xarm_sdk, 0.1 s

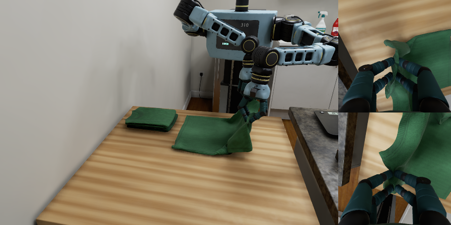R 361 132 1001, 6 12 -99, 53 -85 -7, 0, tips 18 -10 129, 19 6 128, -19 7 128, -19 -9 129. L 551 167 998, 13 -9 -99, -7 -99 8, 0, tips 18 9 128, 19 -6 128, -19 -8 129, -19 7 128. Base. Camera 1440 271 1425, -81 -39 -43, -43 90 -2
right.set_servo_cartesian([360.8, 131.5, 1001.4, -175.9, -6.3, 31.3])
right.set_gripper_position(0)
right.move_thumb(17.8, -9.9, 129.4)
right.move_index(18.6, 6.4, 128.1)
right.move_middle(-18.6, 6.8, 128.4)
right.move_ring(-18.6, -8.8, 129.4)
left.set_servo_cartesian([550.9, 166.6, 998.2, 175.5, -7.5, -3.3])
left.set_gripper_position(0)
left.move_thumb(18.4, 9.2, 128.3)
left.move_index(18.6, -6.5, 128.2)
left.move_middle(-18.6, -8.4, 128.8)
left.move_ring(-18.6, 6.7, 128.3)
base.move(0.0, 0.0, 0.0)

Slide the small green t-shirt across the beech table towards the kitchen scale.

right.set_servo_cartesian([355.0, 157.3, 974.8, -173.7, -7.6, 31.0])
right.move_thumb(18.4, 5.3, 122.0)
right.move_index(18.6, -13.5, 117.0)
right.move_middle(-18.6, -14.7, 116.1)
right.move_ring(-18.6, 14.5, 116.0)
left.set_servo_cartesian([544.9, 192.1, 972.3, 176.5, -5.6, -3.4])
left.move_thumb(18.6, -3.8, 122.1)
left.move_index(18.6, 13.2, 117.0)
left.move_middle(-18.6, 12.7, 116.7)
left.move_ring(-18.6, -13.9, 116.4)
